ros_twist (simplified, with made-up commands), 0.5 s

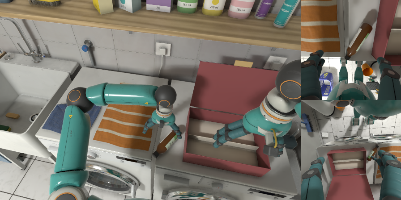R 307 -210 385, 0 0 -100, 0 100 0, 126, tips 0 -75 146, 12 74 147, -12 74 147. L 438 28 140, 0 0 -100, 0 -100 0, 126, tips 0 75 145, 12 -74 147, -12 -74 147. Base. Camera 29 -23 835, 63 16 -76, 24 -97 0

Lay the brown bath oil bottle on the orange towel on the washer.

right_twist: {linear: {x: 0.000, y: 0.000, z: 0.000}, angular: {x: 0.00, y: 0.00, z: 0.00}}
right_gripper: {position: 0.126}
right_thumb: {thumb_x: 0.000, thumb_y: 0.000, thumb_z: 0.000}
right_index: {index_x: 0.000, index_y: 0.000, index_z: 0.000}
right_middle: {middle_x: 0.000, middle_y: 0.000, middle_z: 0.000}
left_twist: {linear: {x: 0.000, y: 0.000, z: 0.000}, angular: {x: 0.00, y: 0.00, z: 0.00}}
left_gripper: {position: 0.126}
left_thumb: {thumb_x: 0.000, thumb_y: 0.000, thumb_z: 0.000}
left_index: {index_x: 0.000, index_y: 0.000, index_z: 0.000}
left_middle: {middle_x: 0.000, middle_y: 0.000, middle_z: 0.000}
cmd_vel: {linear: {x: 0.028, y: 0.144}, angular: {z: 0.015}}
